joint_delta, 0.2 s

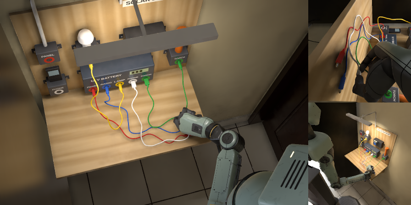R joints 53 -7 104 53 -66 -128, 484 -277 941, 59 -50 -64, 66 75 2, 1, tips 22 40 129, 24 68 130, 8 53 77, -13 50 68. Torso joints 789. Base. Camera 134 317 2405, 29 -32 -90, -64 -76 7

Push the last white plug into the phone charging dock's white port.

R506492516499490504499t501508496i501492496m500501499r500500499 B500500500
